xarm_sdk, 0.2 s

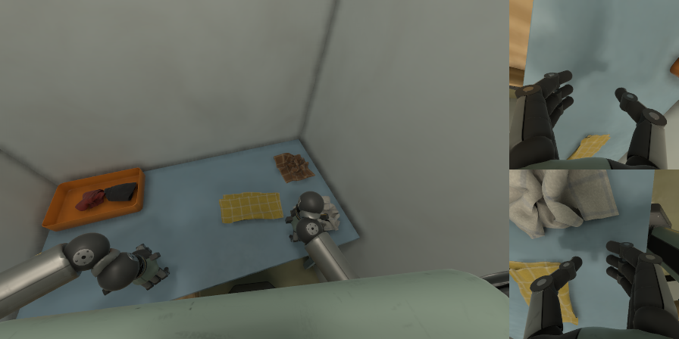R 373 -196 846, 3 2 -100, -100 -5 -3, 36, tips 0 -28 145, 23 26 146, 0 26 146, -23 26 146. L 287 324 893, 26 14 -96, 82 49 29, 65, tips 0 42 145, 23 -41 147, 0 -40 147, -23 -41 147. Base. Head -6 53. Camera 127 -6 1589, 60 -6 -80, -10 -100 0
right.set_servo_cartesian([372.5, -196.0, 846.2, -178.3, 1.2, -87.0])
right.set_gripper_position(246)
right.move_thumb(0.0, -27.8, 145.0)
right.move_index(23.0, 26.5, 146.3)
right.move_middle(0.0, 26.4, 146.4)
right.move_ring(-23.0, 26.4, 146.3)
left.set_servo_cartesian([287.5, 323.5, 892.5, 163.2, 0.8, 120.7])
left.set_gripper_position(438)
left.move_thumb(0.0, 42.3, 145.0)
left.move_index(23.0, -40.7, 146.5)
left.move_middle(0.0, -40.4, 146.7)
left.move_ring(-23.0, -40.7, 146.8)
base.move(0.0, 0.0, 0.0)
head.move(-5.7, 52.6)

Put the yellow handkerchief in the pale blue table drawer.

right.set_servo_cartesian([371.9, -195.9, 846.5, -178.2, 1.2, -87.0])
right.set_gripper_position(247)
right.move_thumb(0.0, -28.0, 145.0)
right.move_index(23.0, 26.6, 146.2)
right.move_middle(0.0, 26.5, 146.4)
right.move_ring(-23.0, 26.5, 146.2)
left.set_servo_cartesian([295.2, 314.7, 892.7, 164.1, 0.2, 122.2])
left.set_gripper_position(441)
left.move_thumb(0.0, 42.6, 145.0)
left.move_index(23.0, -41.0, 146.5)
left.move_middle(0.0, -40.5, 146.8)
left.move_ring(-23.0, -41.0, 146.8)
base.move(0.1, 0.0, 0.0)
